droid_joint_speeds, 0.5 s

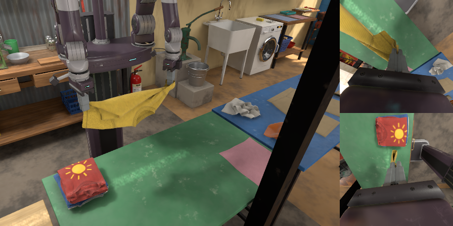R joints 14 27 4 130 0 19 -112, 359 -261 1193, 0 0 -100, -99 -14 0, 5. L joints -6 13 25 120 0 21 36, 357 159 1196, 1 0 -100, -50 87 0, 3. Torso joints 978. Base. Camera 1185 -501 1709, -65 53 -55, 60 80 6

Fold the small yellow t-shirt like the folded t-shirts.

[0.05, 0.06, 0.02, -0.04, -0.03, -0.03, -0.04, 0.98, 0.00, 0.05, 0.02, -0.03, 0.02, -0.04, -0.01, 1.00, 0.000, 0.000, 0.000, 0.000]
